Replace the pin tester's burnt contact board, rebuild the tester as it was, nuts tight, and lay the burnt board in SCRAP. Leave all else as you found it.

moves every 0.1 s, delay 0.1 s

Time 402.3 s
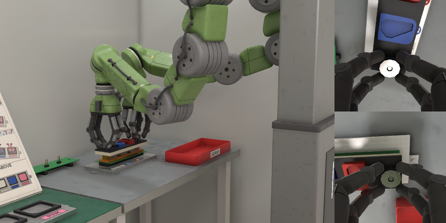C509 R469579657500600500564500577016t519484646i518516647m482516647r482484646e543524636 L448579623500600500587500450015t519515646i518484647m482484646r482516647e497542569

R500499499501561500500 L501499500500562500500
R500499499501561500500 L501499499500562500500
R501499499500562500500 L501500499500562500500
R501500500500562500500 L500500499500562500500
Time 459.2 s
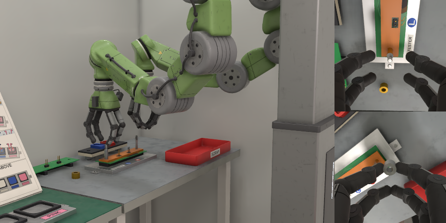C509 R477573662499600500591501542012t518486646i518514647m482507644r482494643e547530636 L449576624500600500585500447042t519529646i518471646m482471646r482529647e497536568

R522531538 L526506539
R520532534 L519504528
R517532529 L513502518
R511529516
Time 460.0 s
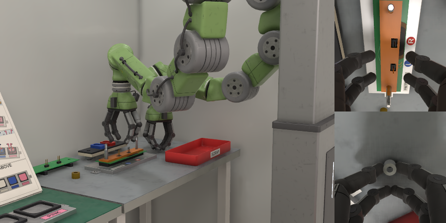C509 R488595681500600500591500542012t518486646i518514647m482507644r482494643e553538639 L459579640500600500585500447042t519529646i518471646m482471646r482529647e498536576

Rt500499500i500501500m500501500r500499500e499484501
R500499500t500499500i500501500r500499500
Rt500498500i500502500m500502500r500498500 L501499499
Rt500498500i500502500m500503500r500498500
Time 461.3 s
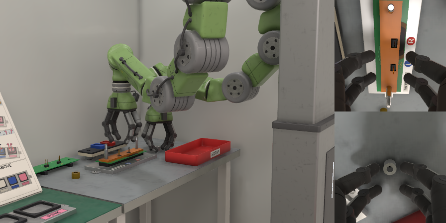C509 R488596681500600500591500542027t518478647i518522647m482522646r482479646e553538639 L459579640500600500585500447042t519529646i518471646m482471646r482529647e498536576

L500518499
L500522499
L501519499
L501512499
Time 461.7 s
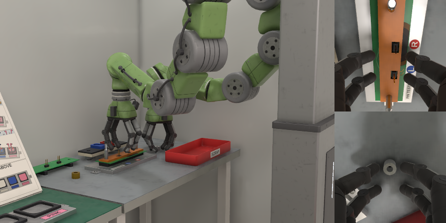C509 R488596681500600500591500542027t518478647i518522647m482522646r482478646e553538639 L458587640500600500585500447042t519529646i518471646m482471646r482529647e499538576

L501505499
hold
hold
Lt500498500i500502500m500502500r500497500
Lt500492500i500508500m500508500r500492500
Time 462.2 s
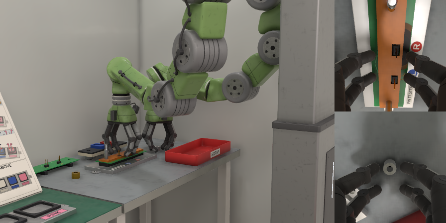C509 R488596681500600500591500542027t518478647i518522647m482522646r482478646e553538639 L459589640500600500585500447042t519529646i518471646m482471646r482529647e499539575

Lt500488500i500512500m500511500r500488500
Lt500488500i500512500m500511500r500488500
Lt500499500i500501500m500501500r500499500
Lt500495499i500508498m500508498r500492498
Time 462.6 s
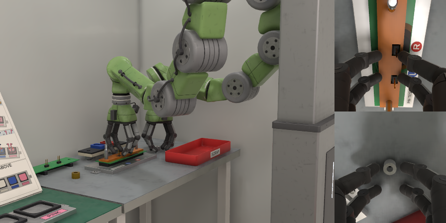C509 R488596681500600500591500542027t518478647i518522647m482522646r482478646e553538639 L459589640500600500585500447020t519516647i518481647m482481647r482519647e499539575

Lt500494497i500512496m500511496r500488496
Lt500492497i500513496m500513496r500487496
Li500513495r500486495
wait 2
L501498499t500489496i500518493m500518493r500481493
R501499499 L501493499t500488495i500519492m500519492r500480492
R501493499 L500484499i500521492m500520492r500479492
R501484499 L500476499t500487494i500522491m500522491r500477491
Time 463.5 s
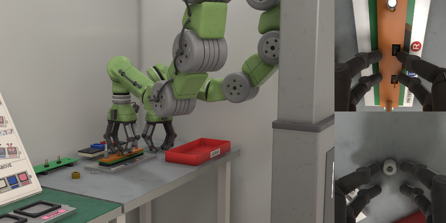C509 R488596681500600500591500542027t518478647i518522647m482522646r482478646e553538639 L459588640500600500585500447019t519516646i518481647m482481646r482519647e499539575

R500472499 L501472499t500486494i500523490m500523490r500476490
R499465497500501500500t500497500i500503499m500503500r500497500 L501470499t500485493i500524489m500524489r500475489
R493468489500507500500t500492500i500509499m500509500r500491500 L501471499t500484493i500526489m500525489r500474488
R486474480499514499500t500487500i500514500m500514500r500486501 L500474496t500483492i500527488m500526488r500472487
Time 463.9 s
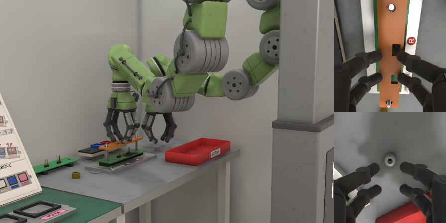C509 R488586680499600500591500542029t518477647i518522647m482522646r482478646e553535639 L459577640500600501585501447019t519516646i518481647m482481646r482519647e498536577

R482479474499517499500t500488500i500512500m500512500r500488500 L500484480t500482492i500528487m500528487r500471486
R481480473500518500500i500508500r500492500 L501496462t500481491i500529486m500529486r500470486
R482483472500519500500 L502507450i500530485m500530485r500469485
R482484472500519500500 L502513448t500480490i500532484m500531484r500468483
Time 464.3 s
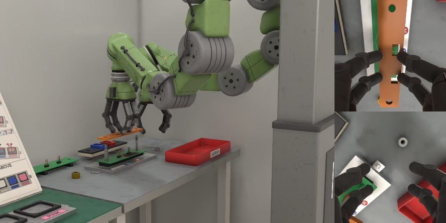C509 R481577671500600500598500521056t518464647i518535646m482535646r482464646e549532639 L459571633500600501585501447019t519516646i518481647m482481647r482519647e500534572

R481490472500519500500 L501519448t500479490m500532484r500467483
R481496474500519500500 L501522450
R481502474499519500500 L501523451
R481504474500519500500 L502524452
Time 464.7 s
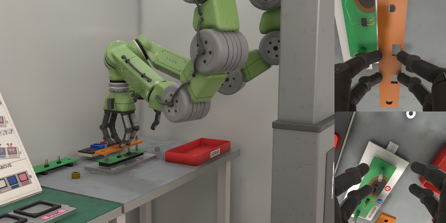C509 R473572660500600500600500493058t518463647i518537646m482536646r482463646e543532637 L459577612500600501585501447019t519516646i518481647m482481647r482519647e508540556

R482506473500519500500 L502525456
R482509473500518501500 L502526463
R482513474500518501500 L501524476
R483515475499518501500 L501521488
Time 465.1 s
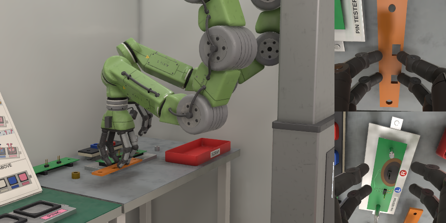C509 R465575649501600501594500467058t518463647i518537646m482536646r482463646e538533635 L460588594500600501585500447019t519516646i518481647m482481647r482519647e517545545

R487512481499514501500 L501514497
R491509487500510501500 L501509499
R496504493500505500500 L501504500t500486493i500524489m500523489r500476489
Lt500500499i500506497m500506497r500494497
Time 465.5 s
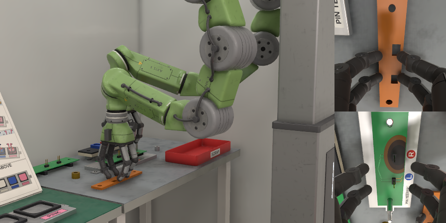C509 R459581640500600500585500448058t518463647i518537646m482536646r482463646e533535632 L460595590500600500585500447019t519516646i518481647m482481647r482519647e520546543

Lt500510501i500493500m500493500r500507500
Lt500512501i500490500m500490500r500509500
Li500489501m500489501r500510500
Lt500504500i500495500m500495500r500505500
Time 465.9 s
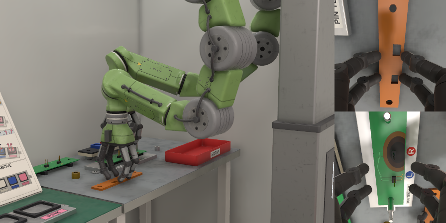C509 R458581640500600500585500447058t518463647i518537646m482536646r482463646e533535632 L460595590500600500585500447031t519524647i518477646m482477646r482524646e520546543

Lm500499500
hold
hold
R501504500 L501492500t500506500i500494500m500494500r500505500
R501510500 L500485501t500511500i500488500m500489500r500511500
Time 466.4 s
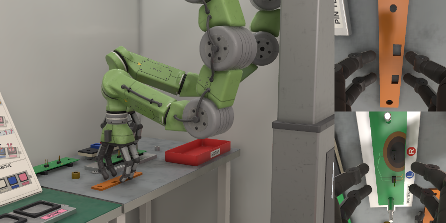C509 R458581640500600500585500447058t518463647i518537646m482536646r482463646e533535632 L460595590500600500585500447041t519529647i518472646m482472646r482529646e520546543

R501517500 L491481506t500512500i500487500m500487500r500513500
R501520500500500501500 L480481513r500509500
R501518501 L467484520
R501512501t500503500i500497500m500497500r500503500 L459490525
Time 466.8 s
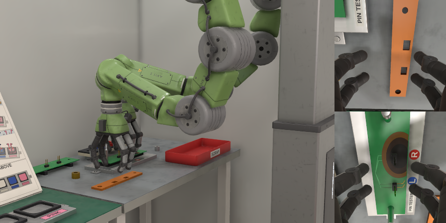C509 R458588640500600500585500447058t518463647i518537646m482536646r482463646e534537632 L454588594500600500585500447066t519541647i518459646m482459646r482541647e515545547

Rt500508500i500492500m500492500r500508500 L455493527
Rt500512500i500488500m500488500r500512500 L455493527
Rt500501500i500498500m500498500r500502500 L456492527
Rt500506499i500491499m500491499r500508499 L456492527
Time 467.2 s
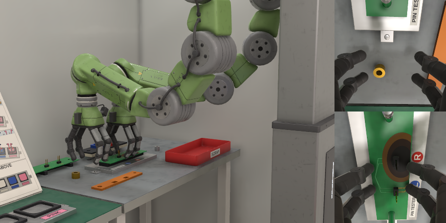C509 R458590640500600500585500447042t518472647i518530647m482530647r482470647e535538632 L435585605501600500585499447067t519541647i518458646m482458646r482542647e498541559

Rt500506498i500489497m500489497r500511497 L456493527
Rt500508498i500488497m500488497r500513497 L456495527
R501501500i500488497m500487497r500514497 L458499526
L461501525
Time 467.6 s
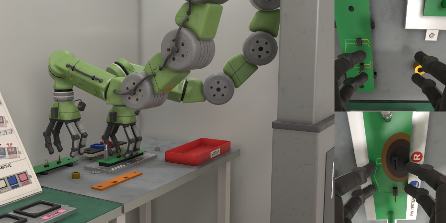C509 R458590640500600500585500447041t518472646i518529646m482529647r482470647e535538632 L416583616501600500585499447067t519541647i518458646m482458646r482542647e481533571

L471503518
L482503512
L493503505
hold
